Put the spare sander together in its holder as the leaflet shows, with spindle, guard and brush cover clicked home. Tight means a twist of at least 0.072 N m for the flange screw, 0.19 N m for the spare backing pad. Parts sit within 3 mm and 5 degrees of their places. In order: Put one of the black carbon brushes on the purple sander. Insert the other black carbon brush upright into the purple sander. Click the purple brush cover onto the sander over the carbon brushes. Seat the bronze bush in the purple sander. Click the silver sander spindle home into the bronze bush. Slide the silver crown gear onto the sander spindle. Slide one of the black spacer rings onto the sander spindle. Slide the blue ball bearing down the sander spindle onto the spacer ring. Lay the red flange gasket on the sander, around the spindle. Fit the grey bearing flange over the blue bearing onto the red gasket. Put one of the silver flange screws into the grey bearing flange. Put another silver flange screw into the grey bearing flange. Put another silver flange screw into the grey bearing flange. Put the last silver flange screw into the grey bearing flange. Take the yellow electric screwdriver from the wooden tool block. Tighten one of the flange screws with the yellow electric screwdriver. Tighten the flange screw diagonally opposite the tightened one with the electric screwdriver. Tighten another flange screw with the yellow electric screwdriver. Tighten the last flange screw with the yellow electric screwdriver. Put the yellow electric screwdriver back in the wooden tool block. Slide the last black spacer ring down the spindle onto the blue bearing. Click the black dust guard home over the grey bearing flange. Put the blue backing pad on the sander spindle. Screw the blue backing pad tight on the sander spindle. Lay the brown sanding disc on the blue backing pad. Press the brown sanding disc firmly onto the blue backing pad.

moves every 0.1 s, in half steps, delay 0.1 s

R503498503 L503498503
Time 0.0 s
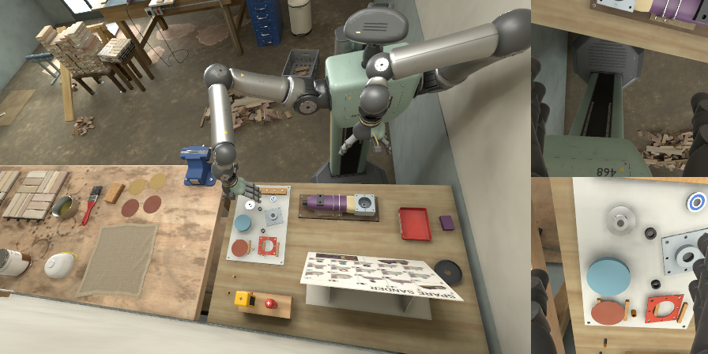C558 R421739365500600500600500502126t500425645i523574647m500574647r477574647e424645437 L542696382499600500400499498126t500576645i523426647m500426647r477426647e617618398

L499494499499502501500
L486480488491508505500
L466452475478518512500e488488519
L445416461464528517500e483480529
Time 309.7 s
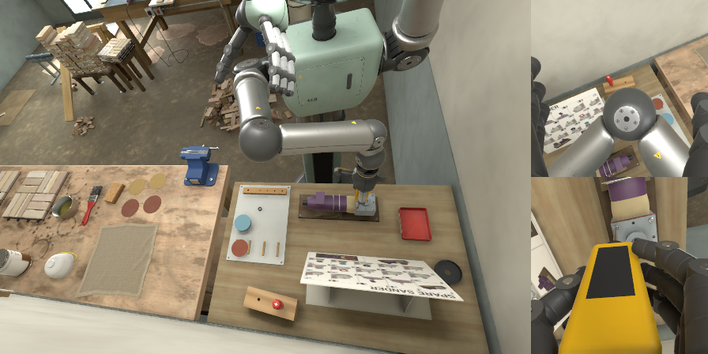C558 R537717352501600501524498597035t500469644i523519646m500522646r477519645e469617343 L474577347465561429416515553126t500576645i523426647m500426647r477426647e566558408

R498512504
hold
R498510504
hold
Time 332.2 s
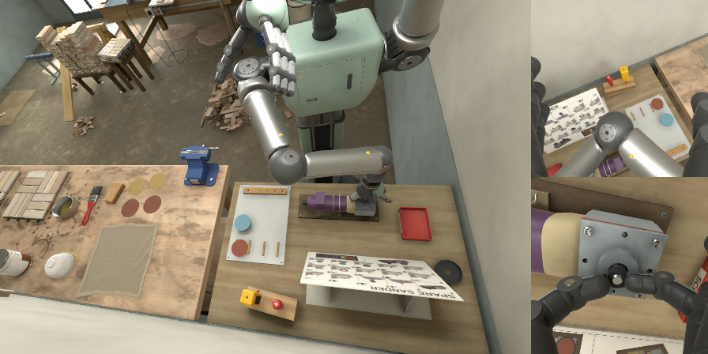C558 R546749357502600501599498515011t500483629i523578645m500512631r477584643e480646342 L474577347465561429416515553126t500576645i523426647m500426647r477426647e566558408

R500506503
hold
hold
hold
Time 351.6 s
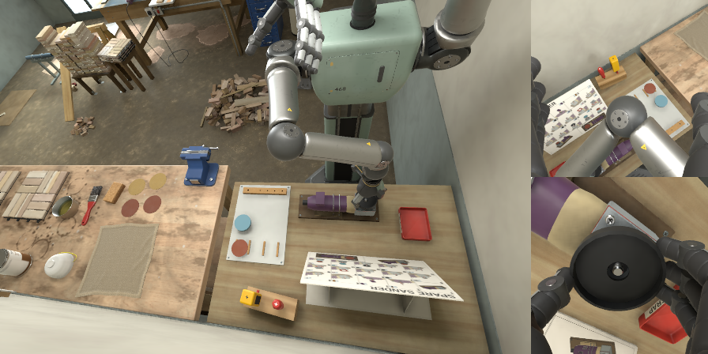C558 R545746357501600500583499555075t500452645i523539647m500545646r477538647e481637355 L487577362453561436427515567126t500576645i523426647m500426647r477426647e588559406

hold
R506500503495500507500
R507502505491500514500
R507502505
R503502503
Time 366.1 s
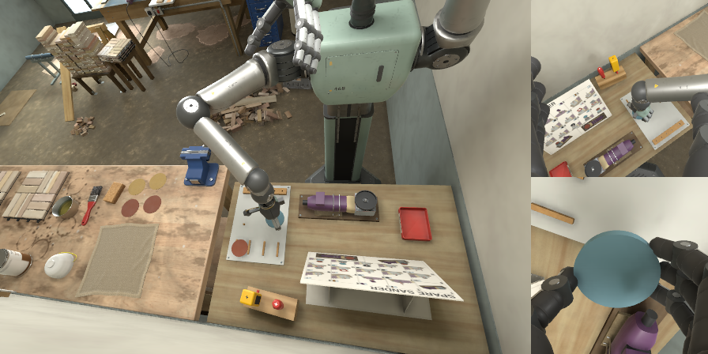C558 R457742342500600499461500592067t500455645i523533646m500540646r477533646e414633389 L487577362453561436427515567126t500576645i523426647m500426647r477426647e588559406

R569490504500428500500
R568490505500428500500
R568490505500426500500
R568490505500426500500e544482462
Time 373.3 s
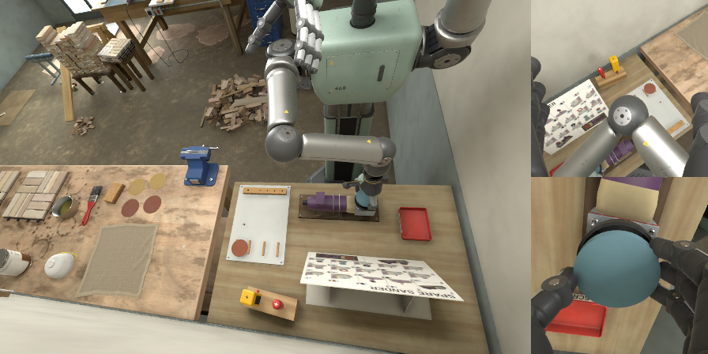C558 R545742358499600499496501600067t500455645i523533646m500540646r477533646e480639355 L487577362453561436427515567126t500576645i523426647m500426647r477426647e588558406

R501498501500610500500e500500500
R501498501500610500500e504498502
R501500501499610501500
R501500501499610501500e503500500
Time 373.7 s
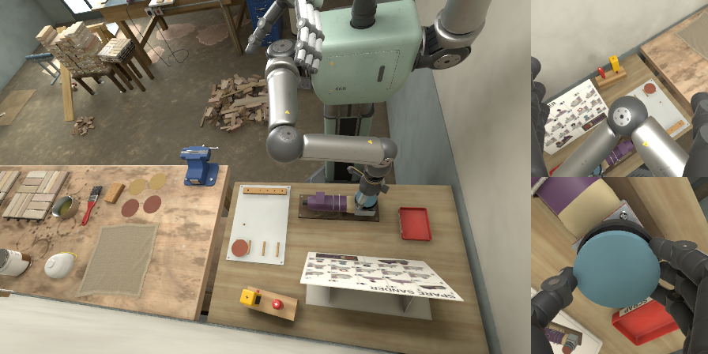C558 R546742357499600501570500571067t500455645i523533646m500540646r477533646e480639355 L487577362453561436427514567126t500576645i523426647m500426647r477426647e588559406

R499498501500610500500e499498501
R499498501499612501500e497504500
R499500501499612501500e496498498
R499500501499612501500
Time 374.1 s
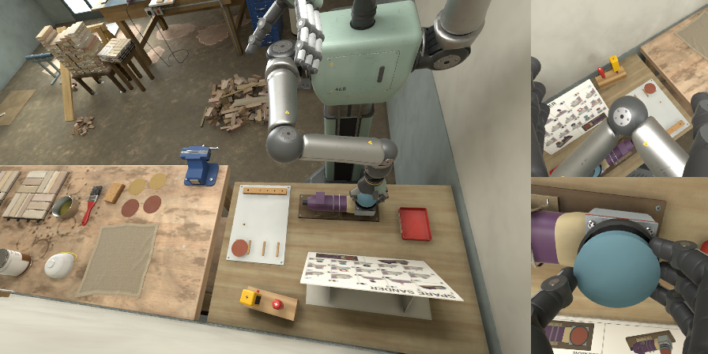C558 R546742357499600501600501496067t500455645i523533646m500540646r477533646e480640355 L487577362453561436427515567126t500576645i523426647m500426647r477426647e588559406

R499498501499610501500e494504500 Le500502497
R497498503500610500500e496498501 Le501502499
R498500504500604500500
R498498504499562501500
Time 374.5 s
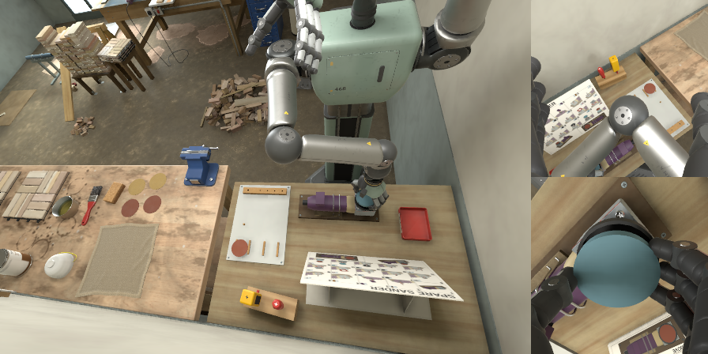C558 R545742357500600501564501423067t500455645i523533646m500540646r477533646e479640355 L487577362453561436427514567126t500576645i523426647m500426647r477426647e588559406

R500498503500522500500
hold
hold
R501500504t500509500i500495500m500495500r500495500
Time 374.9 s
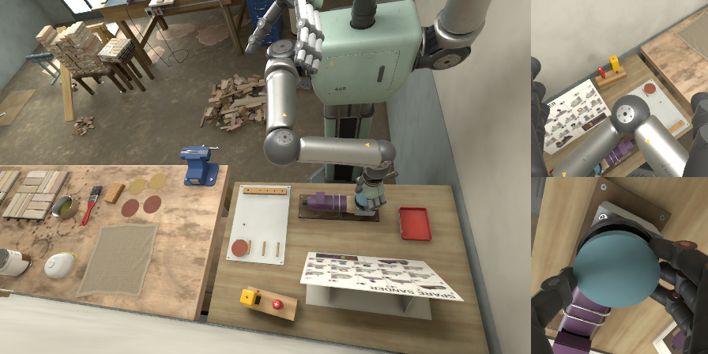C558 R545742356501600501539501408067t500455645i523533646m500540646r477533646e478642355 L487577362453561436427515567126t500576645i523426647m500426647r477426647e588559406

Rt500499500i500499500m500499500r500499500
Ri500501500m500501500r500501500
Rt500499500
Ri500501500m500501500r500501500
Rt500499500i500501500m500501500r500501500
Rt500495500i500505500m500505500r500505500
Rt500492500i500514500m500509500r500513500
Ri500515500r500518499
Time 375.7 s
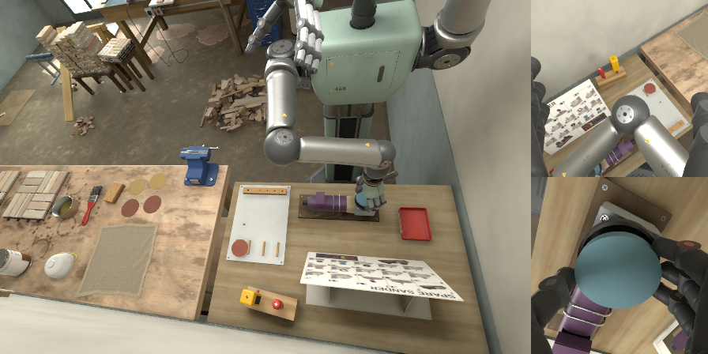C558 R545742357500600501540501408075t500451645i523537646m500544646r477537647e478642355 L487577362453561436427515567126t500576645i523426647m500426647r477426647e588559406

Rt500496500i500510500m500504500r500512500
Rt500499500r500505500
Rt500502500
R500498503499476501500r500499500
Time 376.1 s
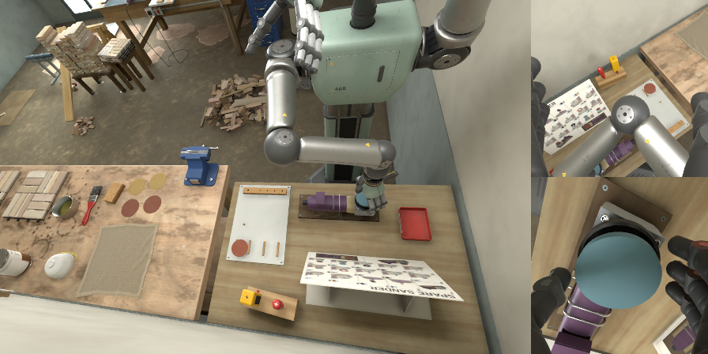C558 R545742357500600501540501408086t500446645i523549647m500550647r477551647e478642355 L487577362453561436427515567126t500576645i523426647m500426647r477426647e588559406

R500498503499432501500t500502500r500499500e514476501
R501500504501400501500
R501498504501390501500
R503498503501392499500e513470502
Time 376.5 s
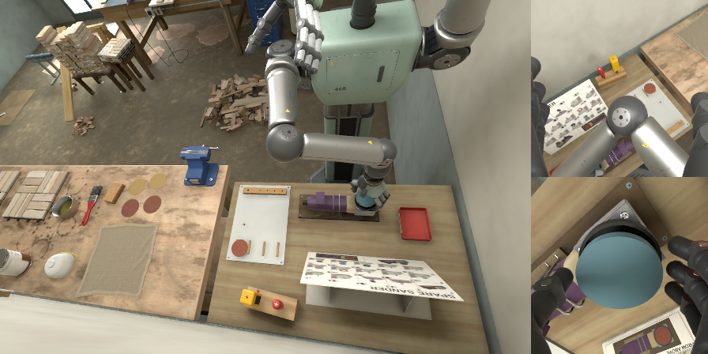C558 R545742357499600501581502442084t500448645i523549647m500550647r477550647e481638355 L487577362453561436427515567126t500576645i523426647m500426647r477426647e588559406

R500498503501388499500
R500498503500390500500
R501498504500392500500e521468505
R501498504503392500500
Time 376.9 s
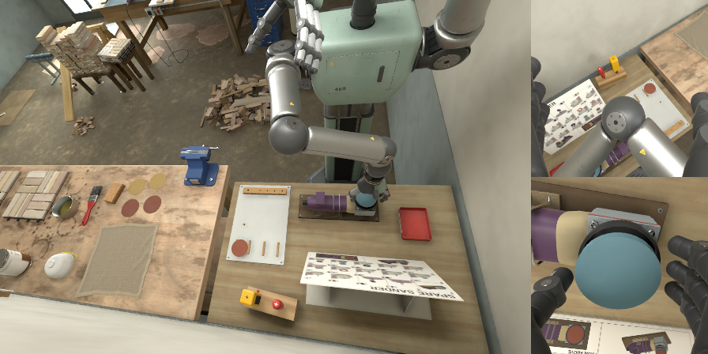C558 R545742358499600500598501521084t500448645i523549647m500550647r477550647e484632355 L487577362453561436427515567126t500576645i523426647m500426647r477426647e588559406

R500498503503390500500
R500498503500390500500e517468506
R497498503500390500500
R497498503500392500500e519468509
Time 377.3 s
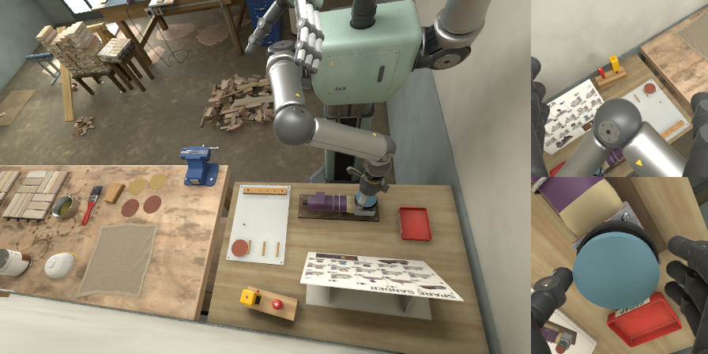C558 R545742358498600500550501587084t500448645i523549647m500550647r477550647e488624357 L487577362453561436427515567126t500576645i523426647m500426647r477426647e588559406

R498498504501392499500
R500498503503392500500
R499500501500390500500e507488505
R497498500500390500500
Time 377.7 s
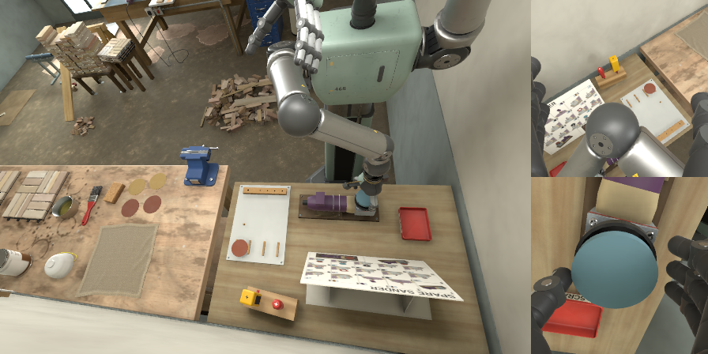C558 R545742358499600500471500596084t500448645i523549647m500550647r477550647e492618359 L487577362453561436427515567126t500576645i523426647m500426647r477426647e588559406

R497498500501390499500e494500500
R500498500501390499500e497498500
R499500501500390500500e494506497
R499498501500390500500e494508497
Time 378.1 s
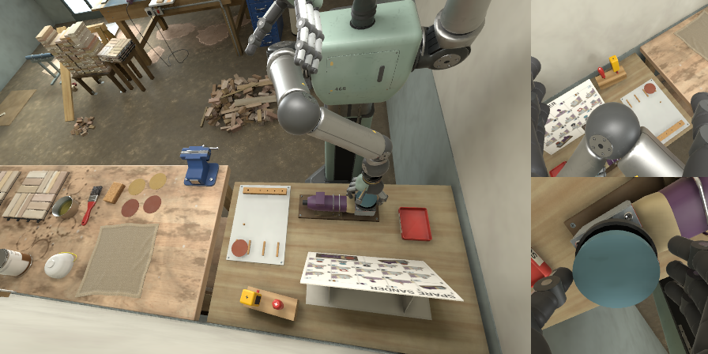C558 R545742358500600500410500543084t500448645i523549647m500550647r477550647e492616359 L487577362453561436427515567126t500576645i523426647m500426647r477426647e588559406

R500498500501390501500e496504498
R500498500500392500500e501500501
R501498501501390499500e501498501
R501498501501388499500e500500500
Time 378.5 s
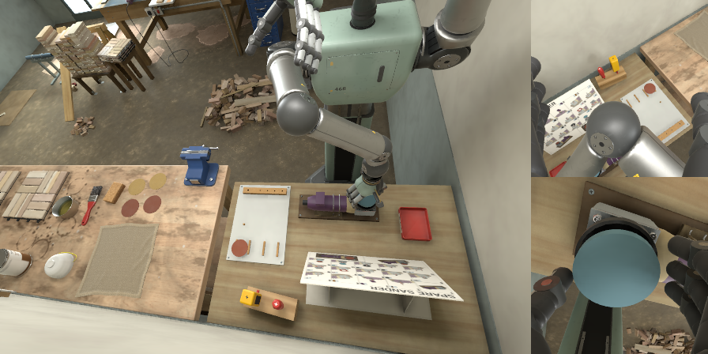C558 R544742357500600500407500463084t500448645i523549647m500550647r477550647e491617359 L487577362453561436427514567126t500576645i523426647m500426647r477426647e588559406

R501500499500390500500e503500500
R501500499500388500500
R503498500501388501500
R501498501500416500500
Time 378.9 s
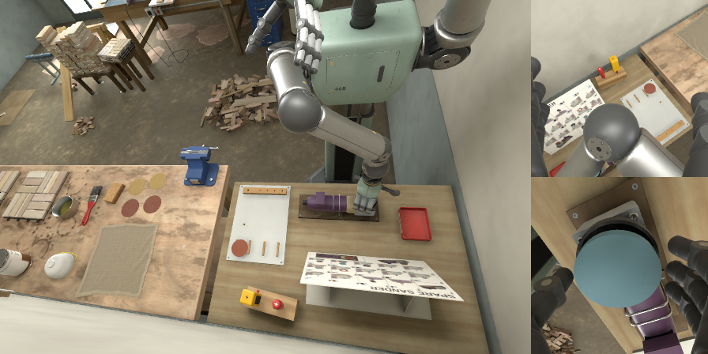C558 R545742357500600501456501410084t500448645i523549647m500550647r477550647e493615359 L487577362453561436427515567126t500576645i523426647m500426647r477426647e588559406

R501498501500458500500
R500498503500490500500
hold
hold
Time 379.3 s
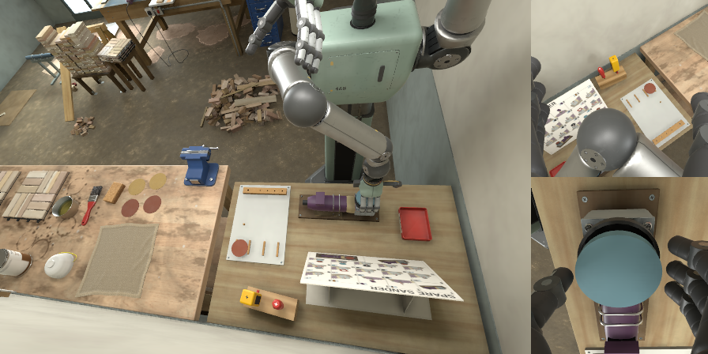C558 R545742357500600501494501400084t500448645i523549647m500550647r477550647e496613361 L487577362453561436427515567126t500576645i523426647m500426647r477426647e588559406

hold
Rt500502500i500498500m500498500r500499500
Rt500505500i500495500m500495500r500495500
Rm500495500
Ri500495500m500495500r500495500
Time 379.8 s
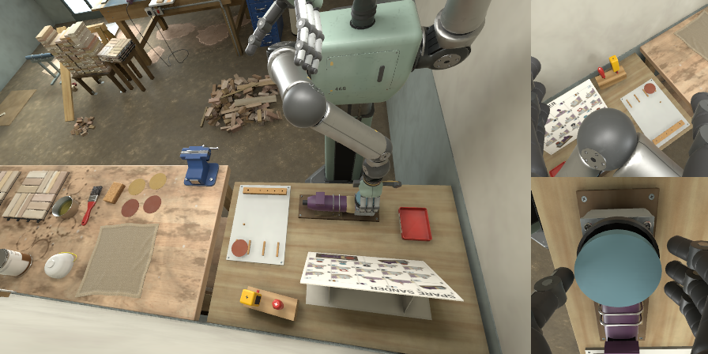C558 R545742357500600501493501400083t500449645i523549646m500549647r477550647e496613361 L487577362453561436427515567126t500576645i523426647m500426647r477426647e588559406

Rt500503500i500495500m500495500r500495500
Ri500495500m500495500r500495500
Rt500502500i500495500m500495500r500495500
Rt500503500i500495500m500495500r500495500
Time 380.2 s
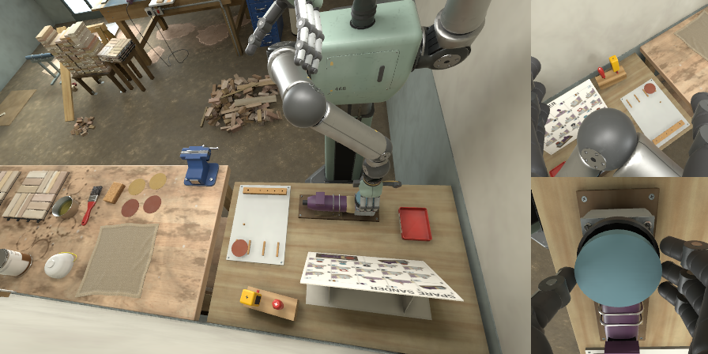C558 R545742357500600501493501400072t500453645i523542646m500543646r477543647e496613361 L487577362453561436427515567126t500576645i523426647m500426647r477426647e588559406

Rt500504500i500495500m500500501r500495500
Rt500499500i500495500m500501500r500495500
Rt500499500i500495500r500495500
Ri500499500r500495500
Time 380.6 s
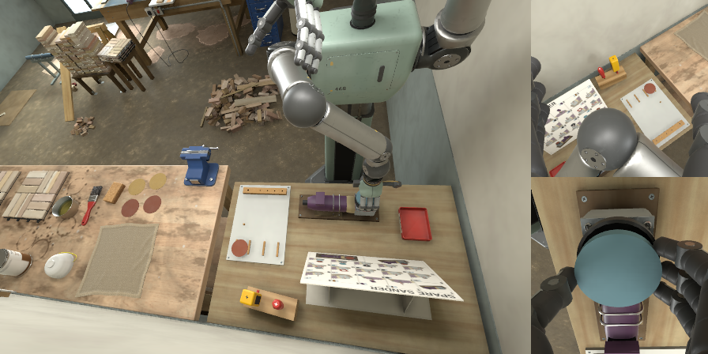C558 R545742357500600501493501400071t500454645i523537647m500542647r477538647e496613361 L487577362453561436427515567126t500576645i523426647m500426647r477426647e588559406

Rr500495500
Ri500501500r500495500
Rt500504500i500498500m500498500r500498500
Rt500511499i500494499m500495499r500496499
Rt500517498i500491498m500492499r500492498
Rt500517498m500491499r500491498
R501498501500508500500t500518498i500490499m500490500r500489498
R501498501500548500500i500490499
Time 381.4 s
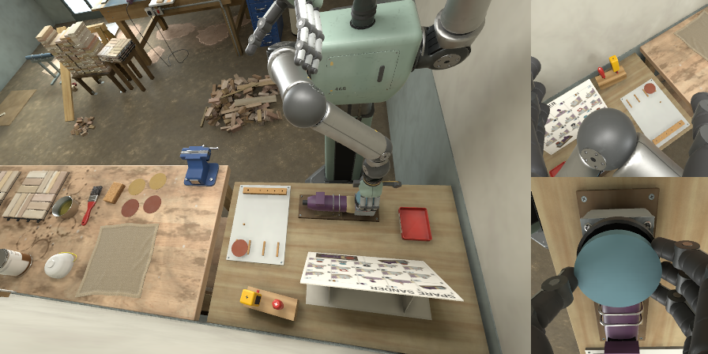C558 R545742357500600501493501400068t500456645i523535646m500541646r477533646e496613361 L487577362453561436427515567126t500576645i523426647m500426647r477426647e588559406

R500498500499592499500
R500498500499614499500
R500498503500618500500
R500498503499616501500
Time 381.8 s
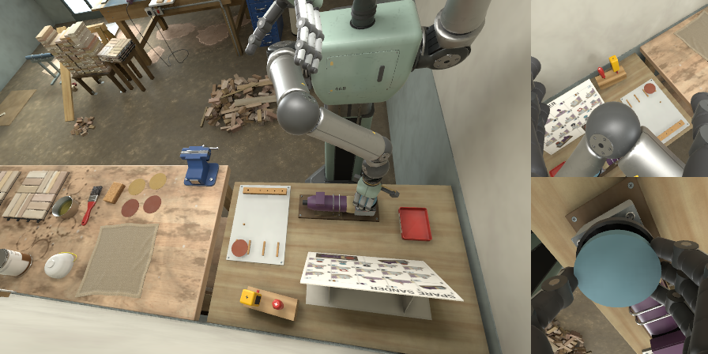C558 R545742357501600500449501414067t500455645i523534646m500541647r477533647e491617359 L487577362453561436427515567126t500576645i523426647m500426647r477426647e588559406

R500500503499618501500
R500500503497618500500
R500498503497616500500
R500500503500616500500e487528495
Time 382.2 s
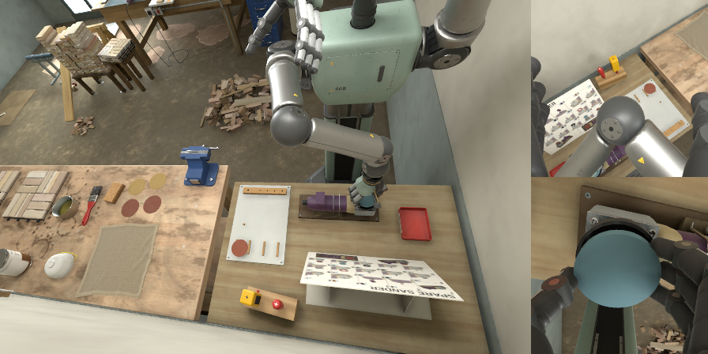C558 R545742357500600500401500484067t500455645i523534646m500540647r477533647e485625356 L487577362453561436427515567126t500576645i523426647m500426647r477426647e588559406

R500500503500618500500
R501498504499616501500
R501500504499616501500
R503500503500616500500
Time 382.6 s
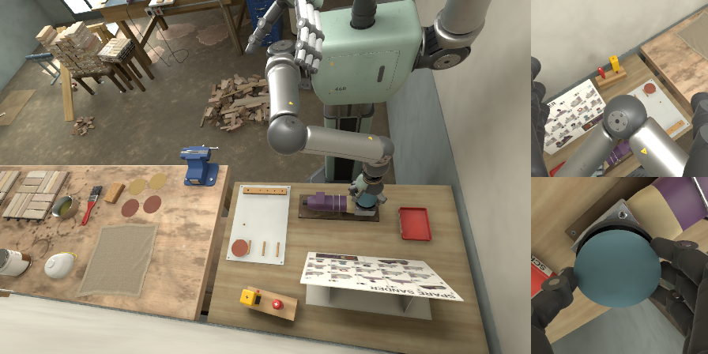C558 R545742358500600500424500566067t500455645i523534647m500540647r477533647e482632355 L487577362453561436427515567126t500576645i523426647m500426647r477426647e588559406

R501500501500618500500
R500500503499618501500e493528498
R501500504499618501500e503508500
R503500503499616501500e501504499
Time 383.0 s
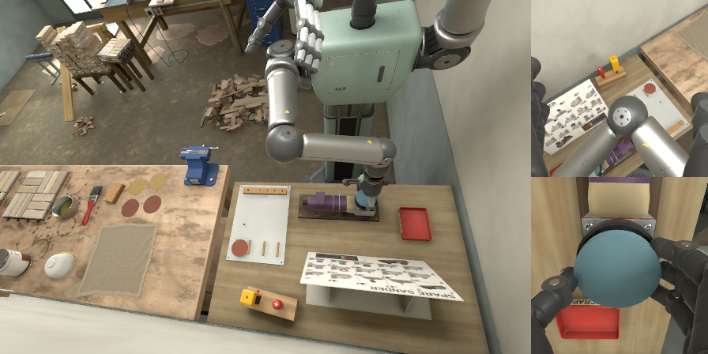C558 R545742358500600500502500600067t500455645i523534647m500540647r477533646e480639355 L487577362453561436427515567126t500576645i523426647m500426647r477426647e588559406

R501500501499616501500e499506499
R501500501499616501500e501500499
R500500503499616501500e499504499
R501500501499618501500e501492499
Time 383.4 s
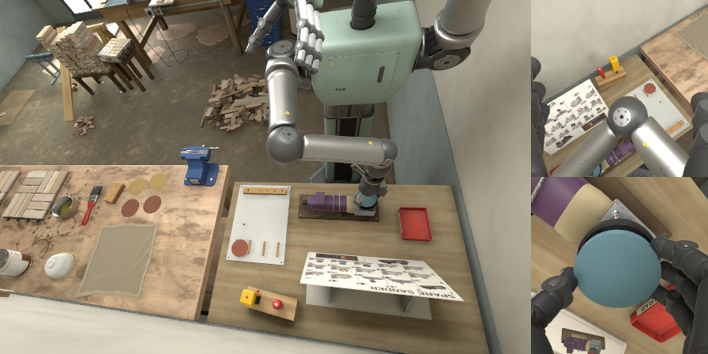C558 R546742357499600501578500563067t500455645i523534647m500540647r477533646e480640355 L487577362453561436427515567126t500576645i523426647m500426647r477426647e588559406

R500500503499616501500
R500500503499616501500e497506500
R500500503499616501500e497500500 Le500500494
R500500503499618501500
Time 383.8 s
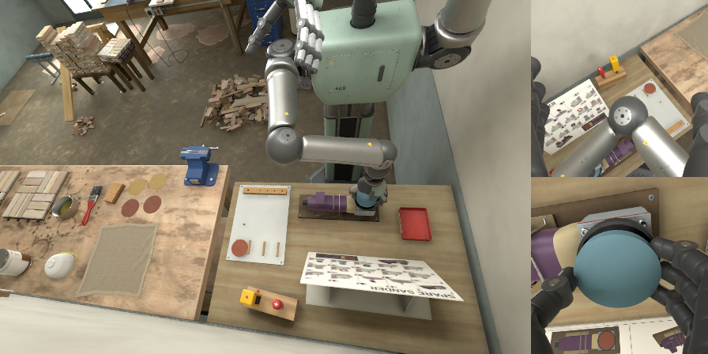C558 R546742357499600501598501481067t500455645i523534646m500540647r477533646e480640355 L487577362453561436427515567126t500576645i523426647m500426647r477426647e588558406

R500500503499608501500e492520500 Le499504496
R500500503500566500500
R500500503500524500500
hold
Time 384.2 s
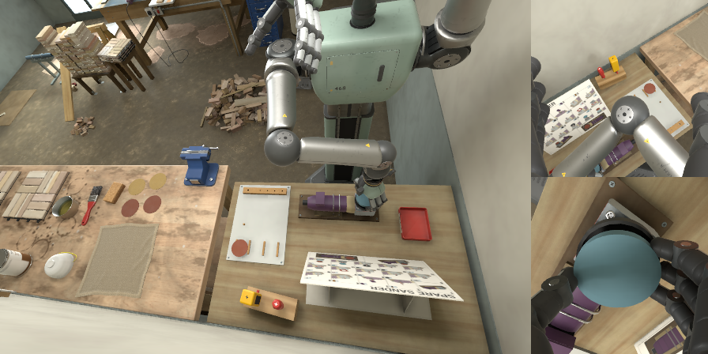C558 R545742357500600501554501416067t500455645i523534646m500540647r477533646e478643355 L487577362453561436427514567126t500576645i523426647m500426647r477426647e588558405

R503498503
Rt500514499i500493499m500493499r500493499
Rt500505500i500498500m500498500r500498500
Rt500499500i500501500m500501500r500501500
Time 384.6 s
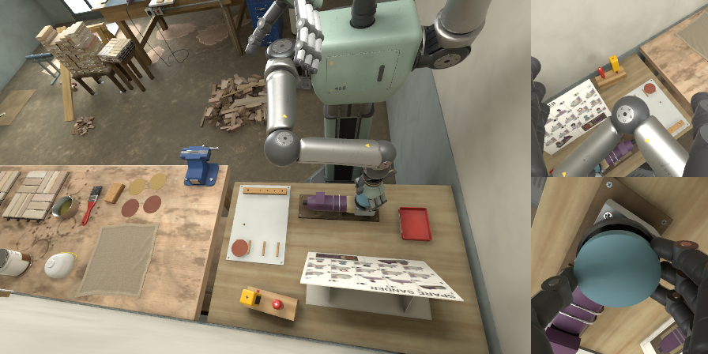C558 R545742357500600501549501413069t500455645i523535647m500541647r477533647e478643355 L487577362453561436427515567126t500576645i523426647m500426647r477426647e588558405

hold
Rt500499500i500501500m500501500r500501500
Rt500499500i500501500m500501500r500501500
Rt500497500i500503500m500503500r500503500
Rt500493500i500508500m500506500r500509500
Rt500492500i500513500m500508500r500517499
Rt500495500m500505500r500513500
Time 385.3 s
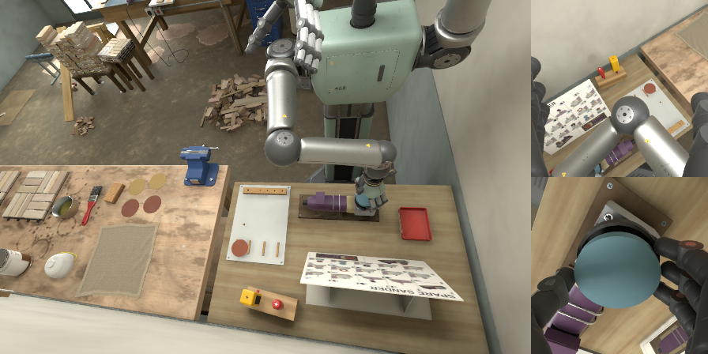C558 R546742357500600501550501413078t500450645i523540647m500546647r477539647e478643355 L487577362453561436427515567126t500576645i523426647m500426647r477426647e588558406

Rt500499500
Rt500501500r500502500
R500500503500492500500t500502500
R500500503500450500500
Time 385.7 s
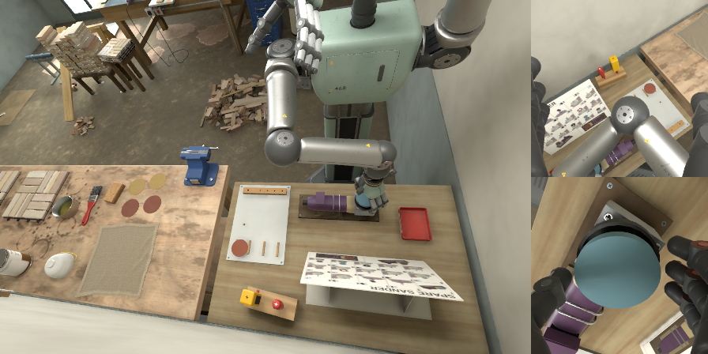C558 R546742357500600501550501414084t500447645i523549647m500549647r477550647e478643355 L487577362453561436427515567126t500576645i523426647m500426647r477426647e588558405

R503498503501408501500
R503498503501388501500e516468499
R501498504501386499500
R501498504501384499500e513466502
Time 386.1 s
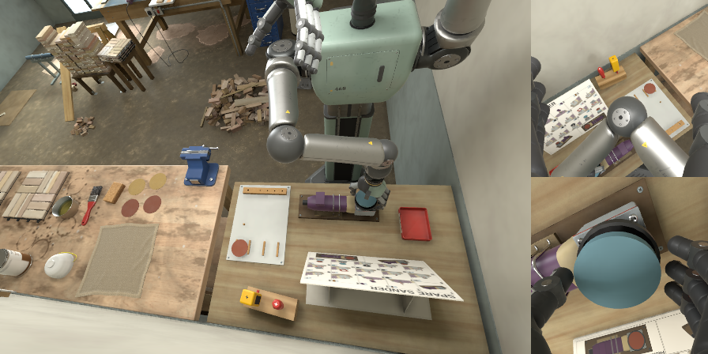C558 R546742357499600501589501454083t500448645i523549647m500549647r477550647e481639355 L487577362453561436427514567126t500576645i523426647m500426647r477426647e588559406

R500498503500384500500
R500498503500384500500
R501498504503386500500e521466505
R500498503503386500500
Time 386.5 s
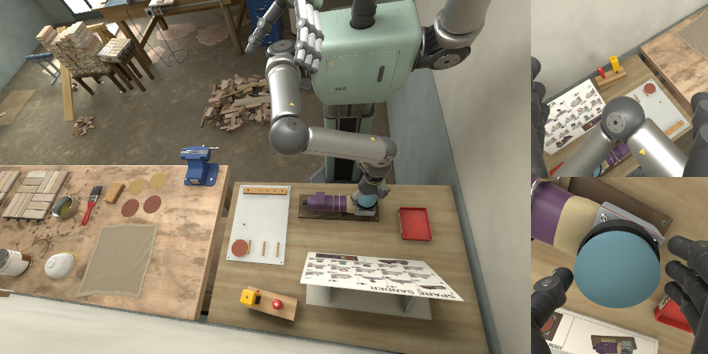C558 R546742357499600500592501539083t500448645i523549647m500549647r477550647e484632355 L487577362453561436427515567126t500576645i523426647m500426647r477426647e588559406

R500498503500384500500
R498500504500384500500e521468508
R497498503501384499500
R499498501501386499500
